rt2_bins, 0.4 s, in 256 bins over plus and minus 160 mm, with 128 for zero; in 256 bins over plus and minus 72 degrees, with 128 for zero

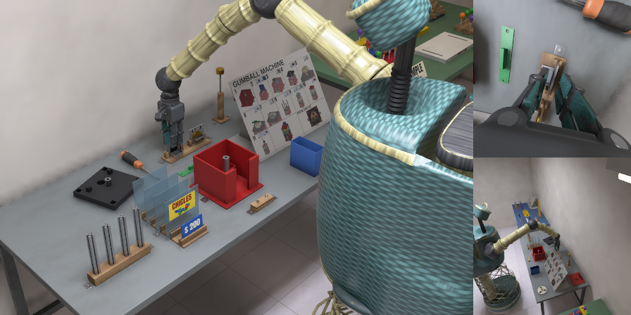R 888 -191 68, -1 0 -100, 99 -16 -1, 24. Base. Camera -340 1161 1191, 48 -68 -55, -82 -58 0

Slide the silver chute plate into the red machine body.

0 128 128 119 128 128 128 200 128 128 128
